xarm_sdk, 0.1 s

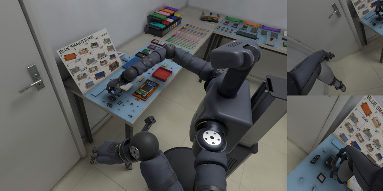R 623 -41 36, 1 1 -100, 100 -7 1, 9, tips 17 30 106, 18 62 109, 7 44 65, -10 41 58, -22 41 53. L 365 405 218, 0 0 -100, -100 0 0, 96, tips 15 12 123, 21 -106 124, 4 -106 125, -13 -107 122, -28 -104 102. Base. Camera 203 635 800, 23 -68 -69, -93 -37 7
right.set_servo_cartesian([622.6, -40.7, 35.6, 179.6, -0.7, 85.9])
right.set_gripper_position(76)
right.move_thumb(17.3, 29.5, 106.3)
right.move_index(18.2, 62.3, 108.8)
right.move_middle(6.6, 44.0, 65.3)
right.move_ring(-10.0, 41.4, 58.2)
right.move_little(-21.5, 40.5, 52.8)
left.set_servo_cartesian([364.5, 405.3, 218.3, 179.9, -0.1, -90.0])
left.set_gripper_position(850)
left.move_thumb(15.1, 12.0, 123.1)
left.move_index(21.1, -105.7, 124.2)
left.move_middle(4.0, -106.2, 125.3)
left.move_ring(-12.5, -106.9, 121.5)
left.move_little(-28.1, -104.4, 102.2)
base.move(0.0, 0.0, 0.0)

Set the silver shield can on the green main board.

right.set_servo_cartesian([573.4, -89.6, 34.9, 180.0, -1.6, 83.4])
right.set_gripper_position(0)
right.move_thumb(17.4, 30.5, 105.2)
right.move_index(18.8, 57.5, 106.7)
right.move_middle(6.5, 44.0, 65.2)
right.move_ring(-10.5, 41.8, 57.8)
right.move_little(-21.1, 40.0, 53.0)
left.set_servo_cartesian([364.8, 405.4, 218.8, 180.0, 0.0, -89.9])
